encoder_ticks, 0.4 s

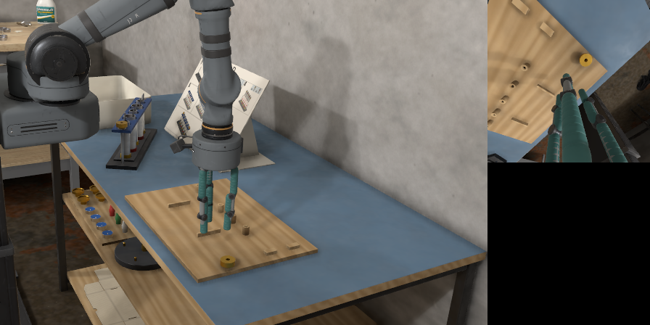R joints 93 -82 50 123 0 8 -7, 352 -210 81, 0 1 -100, -14 -99 -1, 45. Torso joints 868. Base. Camera -216 -1268 693, 48 80 -37, 87 -50 5
3101,1114,2616,3450,2051,2142,1968,45,868,0,0,2048

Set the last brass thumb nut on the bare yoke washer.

3102,1239,2671,3379,2002,2156,1817,45,868,0,0,2048
